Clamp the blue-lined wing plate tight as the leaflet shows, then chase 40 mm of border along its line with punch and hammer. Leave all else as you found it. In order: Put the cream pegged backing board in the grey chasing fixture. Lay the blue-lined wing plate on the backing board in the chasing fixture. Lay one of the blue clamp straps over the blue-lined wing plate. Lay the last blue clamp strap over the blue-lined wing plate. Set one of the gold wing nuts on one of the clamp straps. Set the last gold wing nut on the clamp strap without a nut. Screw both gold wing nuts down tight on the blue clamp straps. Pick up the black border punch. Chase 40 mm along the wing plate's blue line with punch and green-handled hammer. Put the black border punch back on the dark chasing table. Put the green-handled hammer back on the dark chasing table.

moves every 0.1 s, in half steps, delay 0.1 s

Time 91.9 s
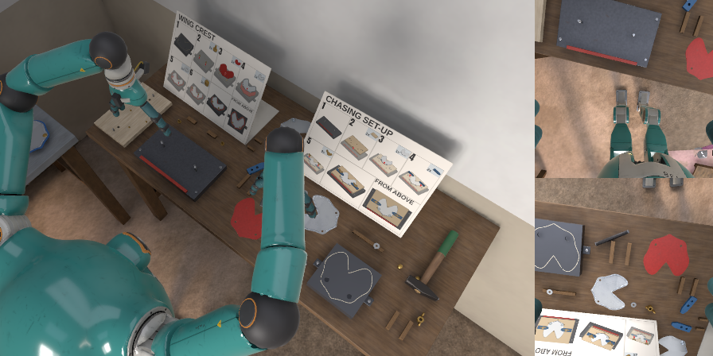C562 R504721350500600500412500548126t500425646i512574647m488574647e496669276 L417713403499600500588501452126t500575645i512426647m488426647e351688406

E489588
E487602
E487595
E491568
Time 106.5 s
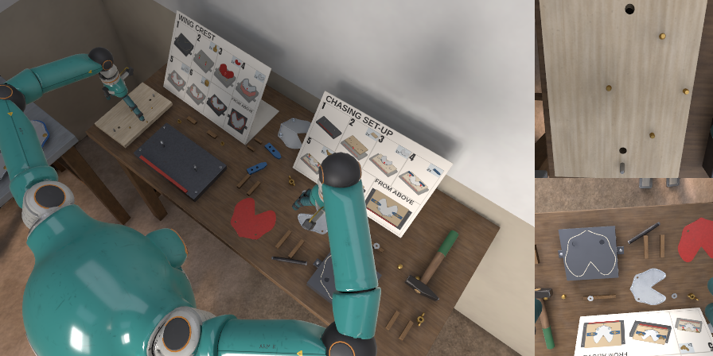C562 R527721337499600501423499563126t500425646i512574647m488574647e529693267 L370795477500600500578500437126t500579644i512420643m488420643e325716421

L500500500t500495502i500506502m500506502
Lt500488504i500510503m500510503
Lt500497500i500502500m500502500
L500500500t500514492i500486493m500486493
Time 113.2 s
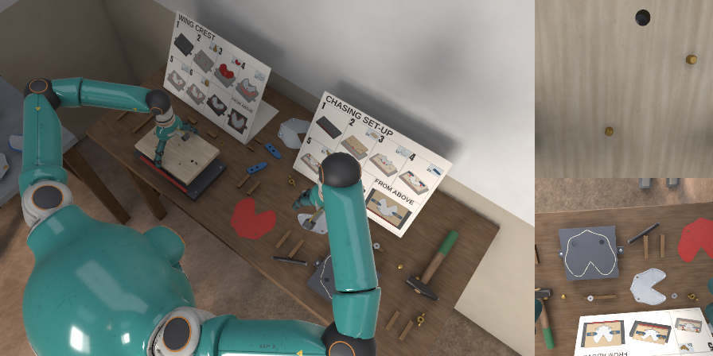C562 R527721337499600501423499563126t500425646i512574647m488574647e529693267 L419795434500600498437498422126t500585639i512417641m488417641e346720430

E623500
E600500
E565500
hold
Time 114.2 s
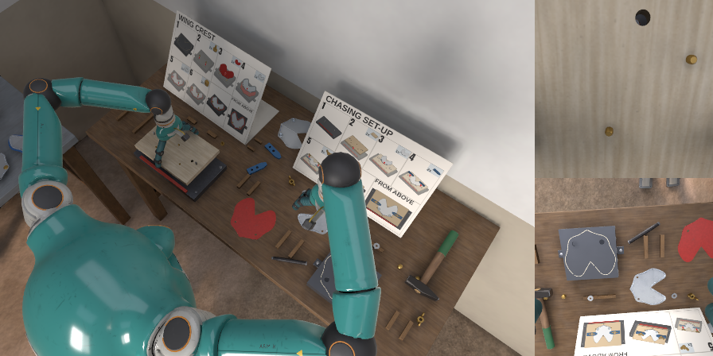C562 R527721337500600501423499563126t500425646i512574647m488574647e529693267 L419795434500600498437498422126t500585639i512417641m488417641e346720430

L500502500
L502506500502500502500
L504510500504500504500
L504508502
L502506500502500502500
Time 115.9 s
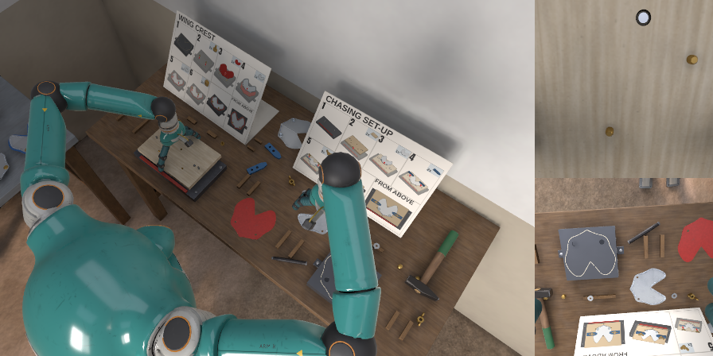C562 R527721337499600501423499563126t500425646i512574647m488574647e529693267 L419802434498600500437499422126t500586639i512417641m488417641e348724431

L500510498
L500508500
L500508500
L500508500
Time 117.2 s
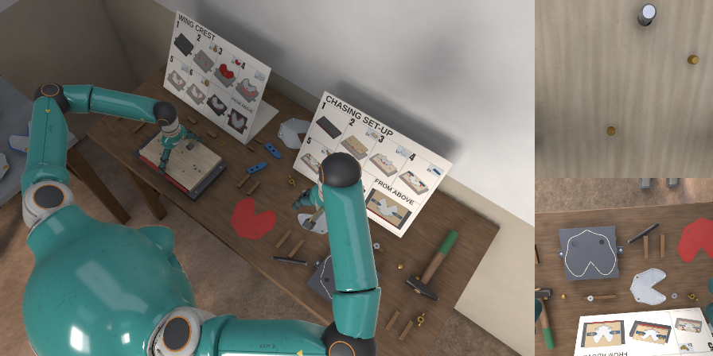C562 R527721337500600501423499563126t500425646i512574647m488574647e529693267 L419806434498600500437499422126t500588638i512417641m488416641e349726431

Lt500503497i500496496m500496496
Lt500510491i500489493m500490493
Li500489494m500490494
Lt500506495i500493496m500493496
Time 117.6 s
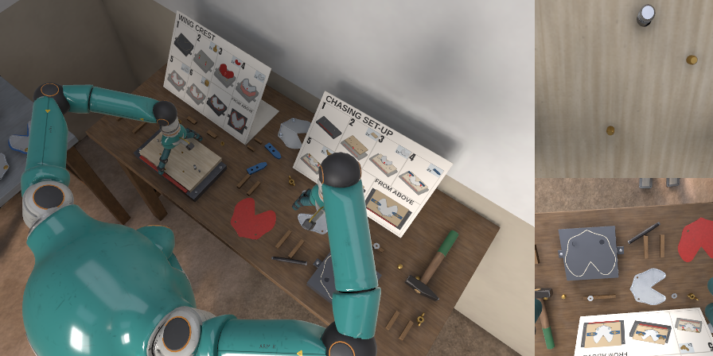C562 R527721337499600501423499563126t500425646i512574647m488574647e529693267 L419806434498600500437499422126t500593633i512409636m488410636e349726431

R500500500 Lt500501499m500497498
hold
L500492500t500499501
L500480500
L500462500
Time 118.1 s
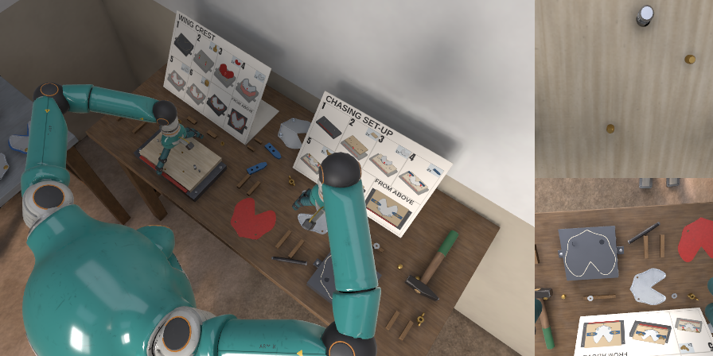C562 R527721337499600501423499563126t500425646i512574647m488574647e529693267 L419805434498600500437499422126t500596630i512405633m488405633e349726431

L500448500
L500458500
hold
L500498500
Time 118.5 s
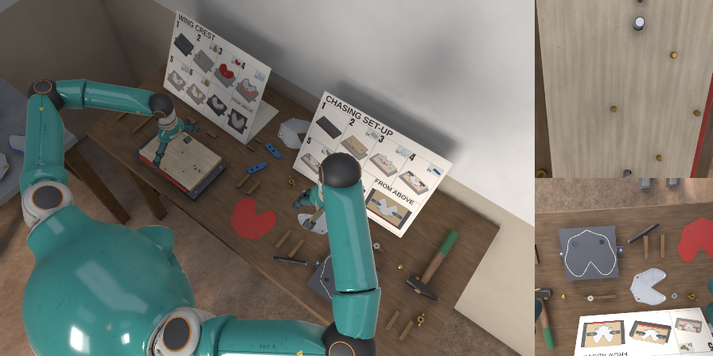C562 R527721337499600501423499563126t500425646i512574647m488574647e529693267 L419796434498600500437499422126t500596631i512405633m488405633e347722430

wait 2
Lt500498502i500501501m500501501
Lt500493506i500507505m500507505
Lt500485511i500515510m500515510
Lt500482512i500519512m500519512
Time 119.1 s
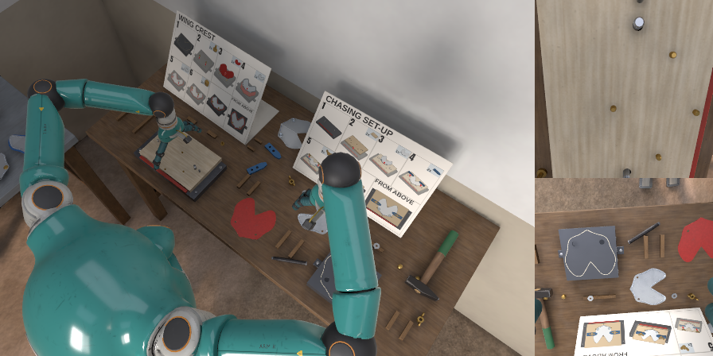C562 R527721337499600501423499563126t500425646i512574647m488574647e529693267 L419796434498600500437499422126t500594633i512406634m488406634e347722430

Lt500485509m500516509
Lt500491505i500509505
hold
Li500502501
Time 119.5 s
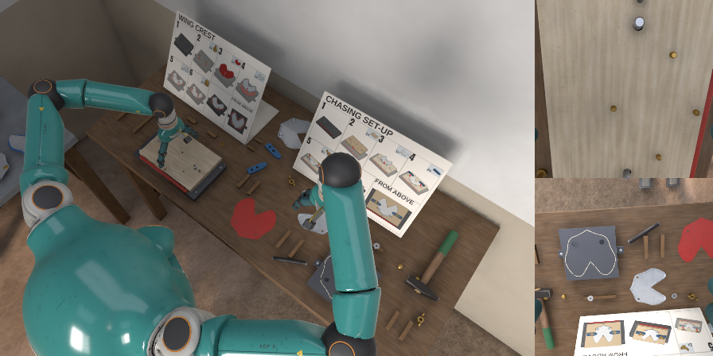C562 R527721337500600501423499563126t500425646i512574647m488574647e529693267 L419796434498600500437499422126t500577644i512424646m488425645e347722430

R500502500t500501500i500499500m500499500 Lt500498501i500503501m500504501
R514530506500502500500t500510500i500490500m500490500 L496484502500488500500t500490500i500511500m500512500
R532572513t500512500i500488500m500488500 L492462504500470500500t500488500i500512500m500513500e490476496
R542596515500504500500t500511500i500489500m500489500 L492462506500454500500t500489500i500511500m500512500e490474494
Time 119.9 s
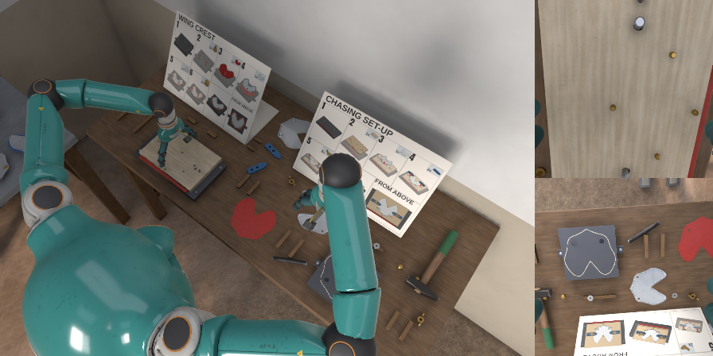C562 R528724337499600501423499564126t500427646i512571647m488571647e529694267 L419795434498600500440499420126t500573646i512429647m488430647e347721430

R544602517500504500500t500508499i500490499m500490499 L492478506500442500500t500492500i500511500m500512500
R542600517500504498500t500507500i500489500m500489500 L490488508500438500500t500493500i500511500m500513500
R542602519500504498500t500506500i500489500m500489500 L488494508500438500500t500494500i500511500m500512500
R542600519500504498500t500506500i500488500m500488500 L488492508500436500500t500494500i500511500m500512497
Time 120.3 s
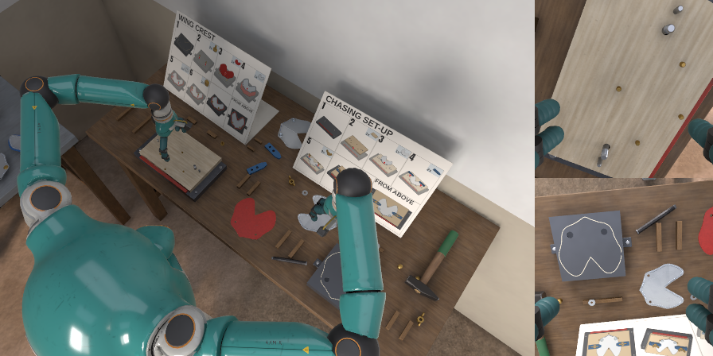C562 R537746341499600500425499566099t500441646i512556647m488556647e532701267 L417789435498600500476499403097t500560646i512444647m488446647e345718429

R542600517500504500500t500507500i500489500m500489500 L486492508500436500500t500493500i500511497m500512492
R544600517500504500500t500508500i500489500m500489500e510534522 L486494510500438500500t500492500i500511493m500511490
R544598517500504498500t500508500i500488500m500488500e508532524 L484496512500438498500t500491499i500511489m500505493
R542598519502504498500t500508500i500488500m500488500e508538526 L484496512502436498500t500491496i500505493m500502496
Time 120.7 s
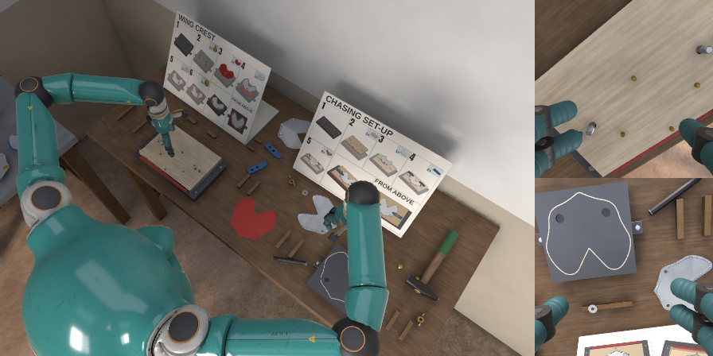C562 R547768345499600500427500568078t500448646i512543647m488543647e535709271 L414788437498600500524500403075t500552646i512458644m488462640e342717428

R542596517502504498500t500509500i500488500m500488500e507540528 L484496512500438500500t500491493i500503495
R530570511500504498500t500509500i500489500m500489500 L482498510500438500500t500491490
R512528504t500510500i500495500m500495500 L484496512500436500500t500493499i500504498m500504499
Rt500512500i500495500m500495500 L484496510500436500500t500502502i500500499m500500499
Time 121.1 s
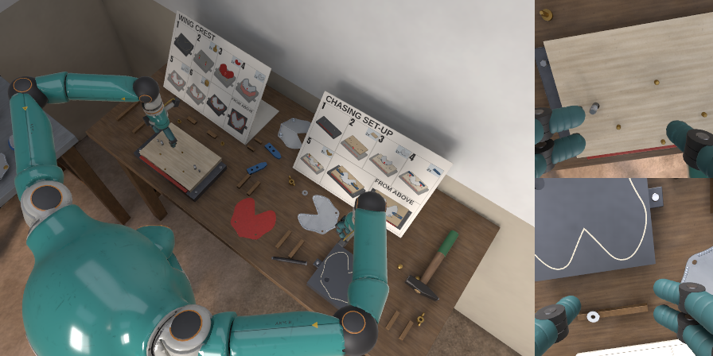C562 R555788349500600500429500571055t500458646i512530647m488530647e536717277 L410787440499600500567501426059t500540640i512464636m488464636e338715427

Rt500512500 L482496510500436500500t500500499i500499500m500499500e488488494
Rt500504499i500494499m500494499 L482496512500438500500t500496498i500502500m500502500
Rt500501500i500499500m500499500 L484496512500438500500t500498495i500499501m500499501
R500498502t500505499i500497499m500497499 L484496512500438500500
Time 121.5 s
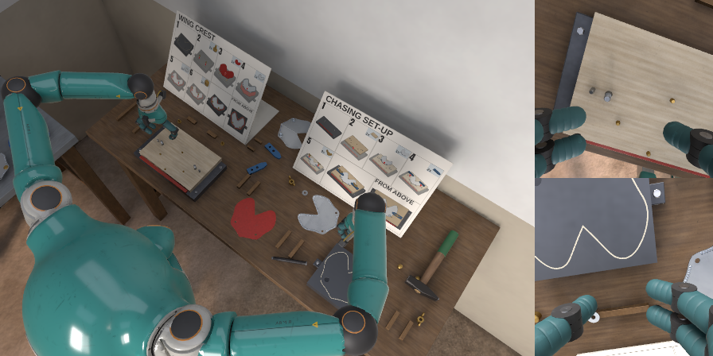C562 R555788349500600500429500571037t500471646i512525647m488525647e536717277 L407786443499600500594501466056t500538638i512465635m488465636e336714426

Rt500516496i500491497m500491497 L484498510500438500500t500501497
Rt500504500i500501500m500501500 L484498510500436498500i500499500m500499500
L484496512500436498500
Rt500494502 L484496512500436500500
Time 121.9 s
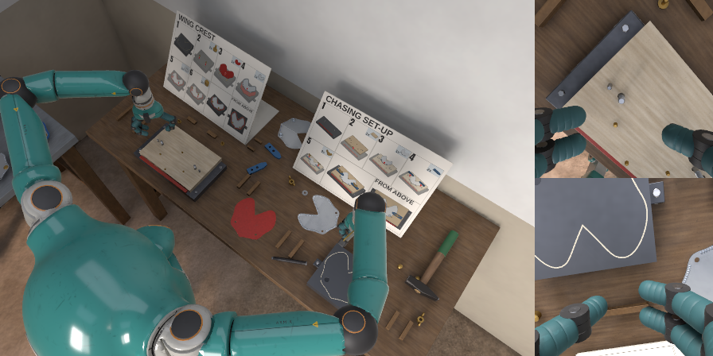C562 R555788349500600500429500571022t500480644i512519645m488519645e536717277 L403785445500600500599500514055t500537635i512465636m488464636e333713425

L484496512500436500500
L482496512500438500500
Ri500501500m500501500 L482496512500438500500e492490494
L484498510498438500500e492490494
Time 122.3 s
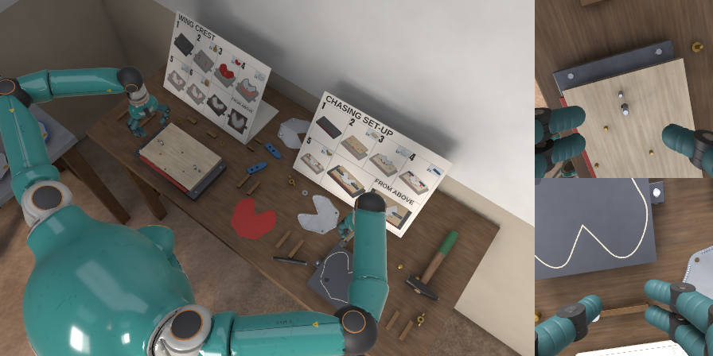C562 R555788349500600500429500571033t500474645i512524646m488524646e536717277 L399784448500600500581500559055t500537635i512464636m488464636e330712423

L484496510498438500500
L488496508500456500500
L496500504500482500500
hold
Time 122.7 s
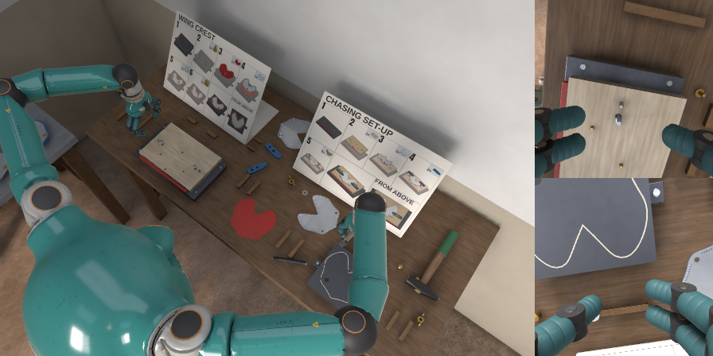C562 R555788349500600500429500571034t500474645i512525646m488525646e536717277 L396784450500600500550500587055t500537635i512464636m488464636e328711422

L502500500500500500500
hold
hold
B501498498
B504493493
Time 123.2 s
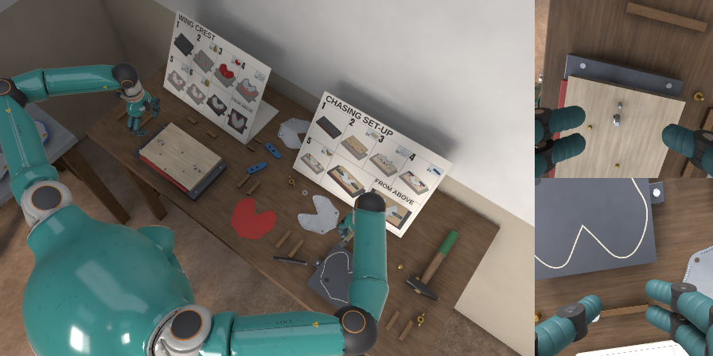C562 R555788349500600500429500571034t500474645i512525646m488525646e536717277 L396784450500600500548500588055t500537635i512464636m488464636e329711422

B507486486
B510479480
B513474475
B515470471
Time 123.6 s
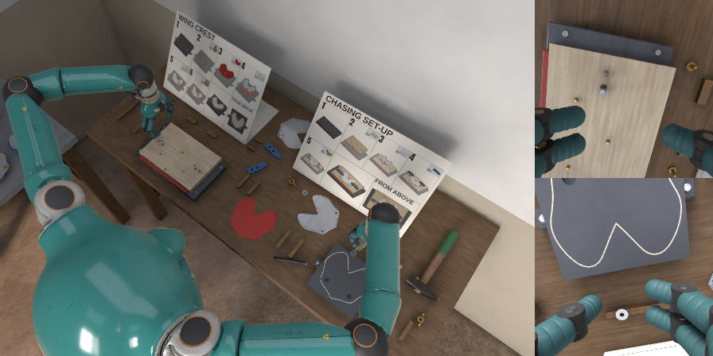C562 R565788340500600500433500574034t500474645i512525646m488525646e541717271 L411784449500600500553500585055t500537635i512464636m488464636e339711424

L500500500 B515468468
B516466466
B516466466
B516467468
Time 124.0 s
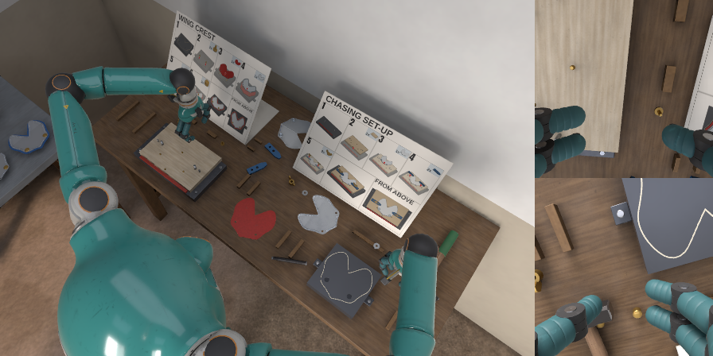C562 R583788320500600500441500580034t500474645i512525646m488525646e552717254 L441784443500600500561500579055t500537635i512464636m488464636e366711425

B515470470
B513474474
B510479478
B507485484
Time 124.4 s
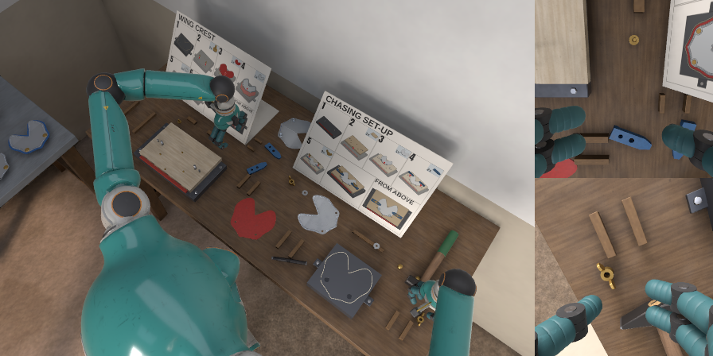C562 R598788300500600500448500585034t500474645i512525646m488525646e561717236 L467784436500600500568500574055t500537635i512464636m488464636e392711425

B505491491
hold
hold
hold
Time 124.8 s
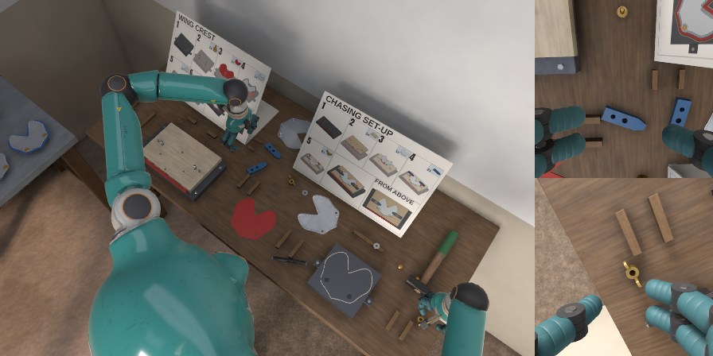C562 R601788295500600500450500587034t500474645i512525646m488525646e564717230 L473784433500600500569500572055t500537635i512464636m488464636e401711424

hold
hold
hold
hold
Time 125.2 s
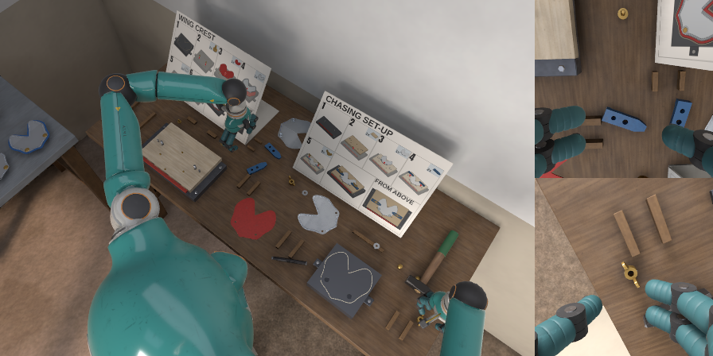C562 R601788295500600500450500587034t500474645i512525646m488525646e564717231 L473784433500600500569500572055t500537635i512464636m488464636e400711424

hold
L537504521
L574510541
L590512547
L588510547
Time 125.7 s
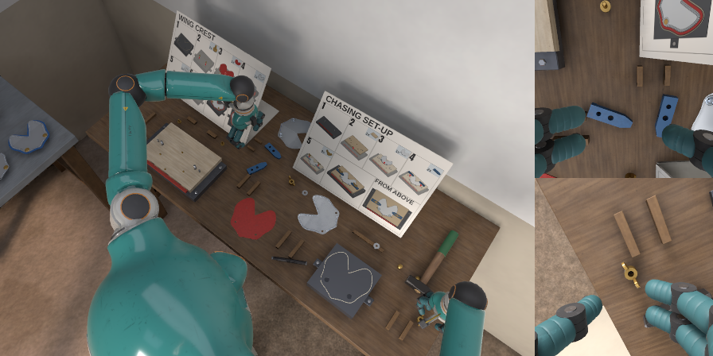C562 R601788295500600500450500587034t500474645i512525646m488525646e564717231 L481785438500600500569500572055t500537635i512464636m488464636e408714426

L586510546
L584512547
L587512548
L582510545
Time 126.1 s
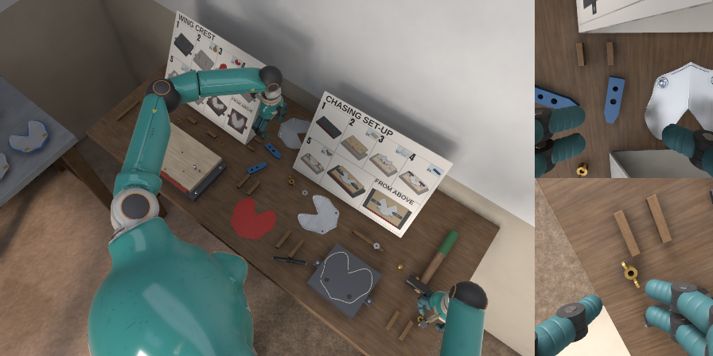C562 R601788295500600500450500587034t500474645i512525646m488525646e564717231 L500787448500600499569501572055t500537635i512464636m488464636e430720426

L549506527
L515502510
hold
hold
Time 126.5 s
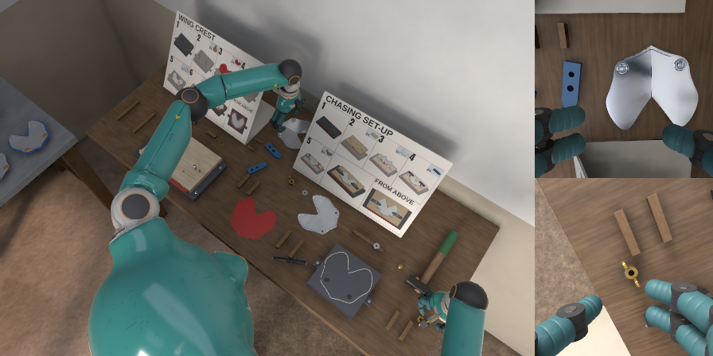C562 R601788295500600500450500586034t500474645i512525646m488525646e564717231 L512789454500600499569501572055t500537635i512464636m488464636e445724422

hold
hold
L515536485500504500500
L526574474500508500500
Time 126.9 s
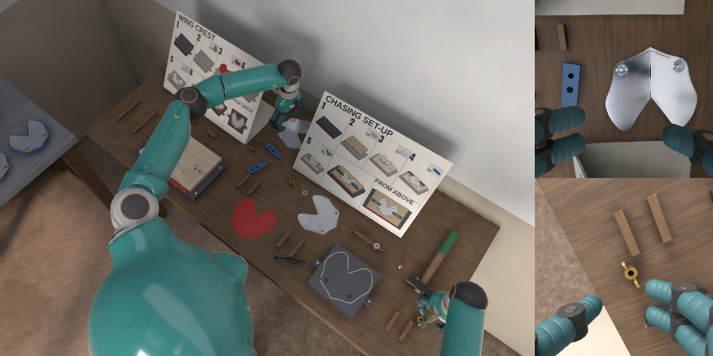C562 R601788295500600500450500586034t500474645i512525646m488525646e564717231 L511789454500600500569500572055t500537635i512464636m488464636e444724422

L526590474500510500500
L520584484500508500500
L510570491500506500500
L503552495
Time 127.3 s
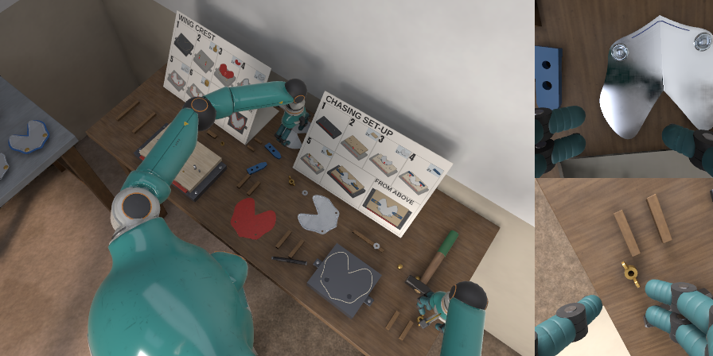C562 R601788295500600500450500586034t500474645i512525646m488525646e564717231 L517806449500600500574500568056t500537635i512464636m488464636e450733420

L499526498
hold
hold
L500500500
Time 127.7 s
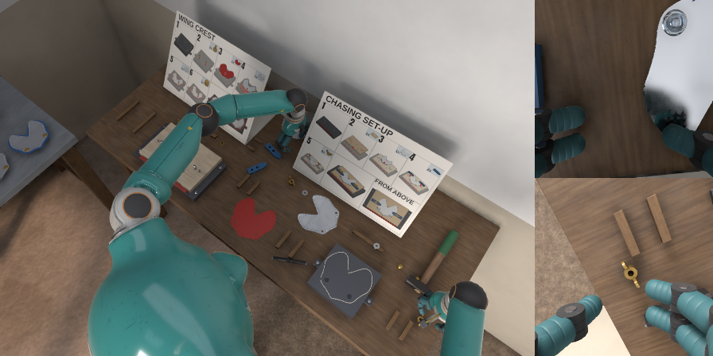C562 R601788295500600500450500586034t500474645i512525646m488525646e564717231 L517813449500600500575500567055t500537635i512464636m488464636e451737419

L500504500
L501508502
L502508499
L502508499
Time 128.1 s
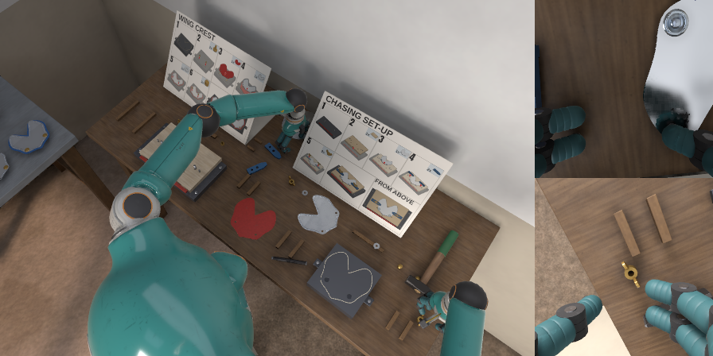C562 R601788295500600500450500587034t500474645i512525646m488525646e564717231 L517814449500600500575500567055t500537634i512464636m488464636e451737419

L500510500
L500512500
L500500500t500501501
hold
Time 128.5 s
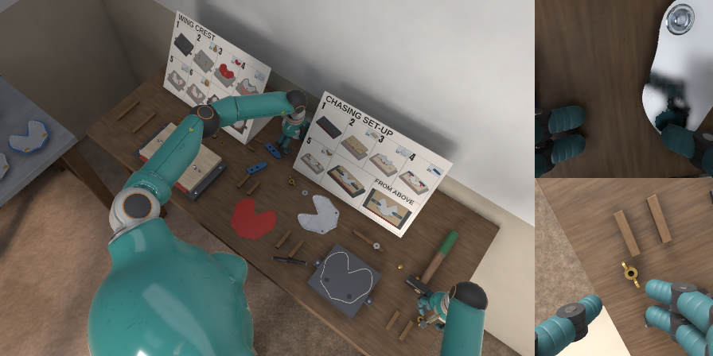C562 R601788295500600500450500586034t500474645i512525646m488525646e564717231 L517815449500600500575500567055t500536634i512464636m488464636e451738418

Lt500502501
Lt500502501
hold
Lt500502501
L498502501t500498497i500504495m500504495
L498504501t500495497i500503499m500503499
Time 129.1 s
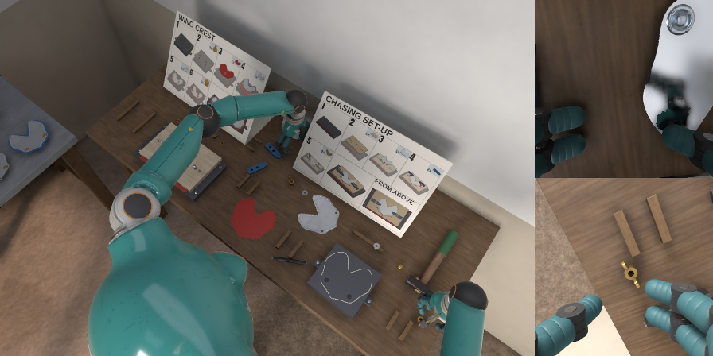C562 R601788295500600500450500586034t500474645i512525646m488525646e564717231 L517815449500600500575500567056t500537635i512464636m488464636e451738419

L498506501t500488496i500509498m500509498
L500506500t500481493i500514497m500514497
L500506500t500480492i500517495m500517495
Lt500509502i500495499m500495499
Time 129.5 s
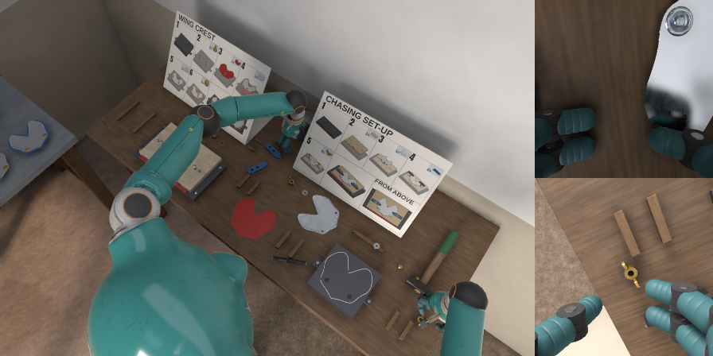C562 R601788295500600500450500586034t500474645i512525646m488525646e564717231 L517816449500600500575500567030t500523628i512475632m488475632e451738418

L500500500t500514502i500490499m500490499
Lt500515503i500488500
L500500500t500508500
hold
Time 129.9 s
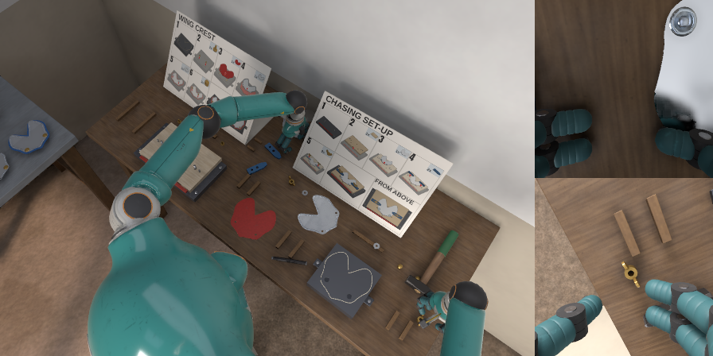C562 R601788295500600500450500587034t500474645i512525646m488525646e564717231 L517816449500600500575500567045t500532629i512469631m488469631e451738418

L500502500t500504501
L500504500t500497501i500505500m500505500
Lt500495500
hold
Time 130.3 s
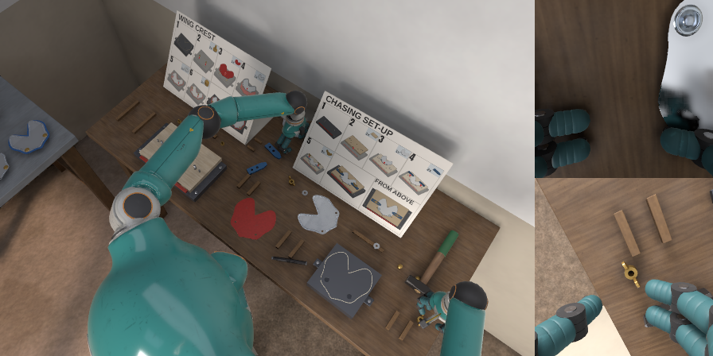C562 R601788295500600500450500587034t500474645i512525646m488525646e564717231 L517816449500600500575500567046t500533630i512470631m488470630e451739418

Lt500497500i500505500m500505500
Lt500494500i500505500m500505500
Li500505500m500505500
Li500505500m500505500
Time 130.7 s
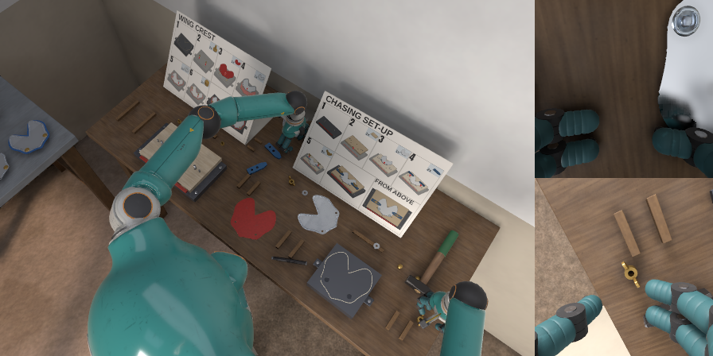C562 R601788295500600500450500586034t500474645i512525646m488525646e564717231 L517816449500600500575500567034t500527629i512476630m488476630e451739418

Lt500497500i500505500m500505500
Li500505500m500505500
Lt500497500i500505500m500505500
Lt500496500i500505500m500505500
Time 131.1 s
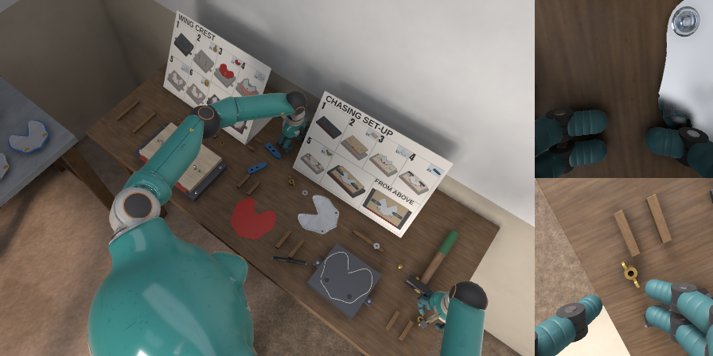C562 R601788295500600500450500586034t500474645i512525646m488525646e564717231 L517817449500600500575500567025t500524629i512481630m488481630e451739418

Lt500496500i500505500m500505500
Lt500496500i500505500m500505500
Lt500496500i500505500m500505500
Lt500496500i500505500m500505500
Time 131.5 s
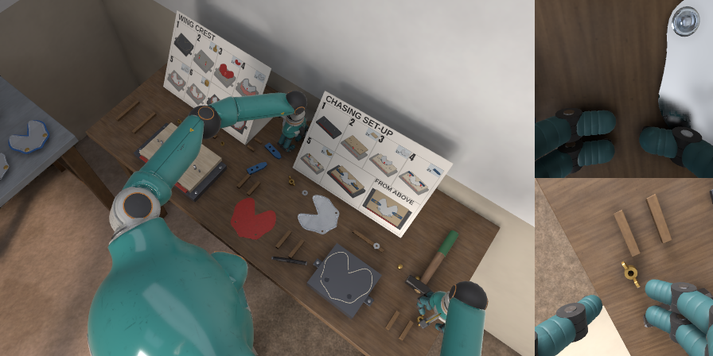C562 R601788295500600500450500586034t500474645i512525646m488525646e564717231 L517817449500600500575500567015t500519630i512487631m488487630e452739418

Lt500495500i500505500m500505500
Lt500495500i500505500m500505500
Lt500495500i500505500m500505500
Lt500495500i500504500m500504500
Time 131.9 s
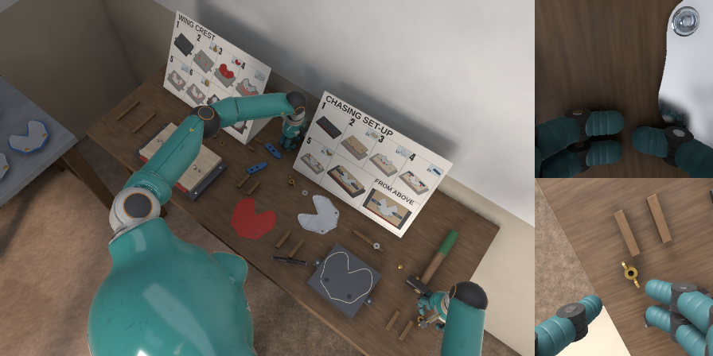C562 R601788295500600500450500587034t500474645i512525646m488525646e564717231 L517816449500600500575500567004t500514630i512492631m488493631e452739418

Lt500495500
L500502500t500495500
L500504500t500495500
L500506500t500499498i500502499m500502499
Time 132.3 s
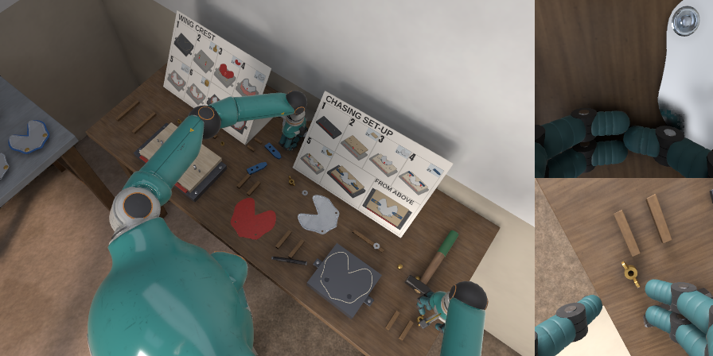C562 R601788295500600500450500587034t500474645i512525646m488525646e564717231 L517817449500600500575500567000t500508630i512496631m488496631e452739418

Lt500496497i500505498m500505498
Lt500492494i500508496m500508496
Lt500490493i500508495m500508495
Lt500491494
